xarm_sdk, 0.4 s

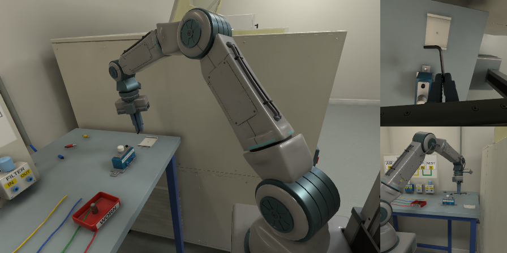R 532 -329 114, -9 -2 -100, -98 -18 10, 5. Base. Camera 184 312 453, 20 -87 -44, -98 -20 -5
arm.set_servo_cartesian([532.5, -328.5, 114.1, 174.5, -0.3, -79.6])
arm.set_gripper_position(37)
base.move(0.0, 0.0, 0.0)

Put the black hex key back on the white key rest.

arm.set_servo_cartesian([529.1, -379.6, 57.4, 199.2, -0.7, -91.5])
arm.set_gripper_position(44)
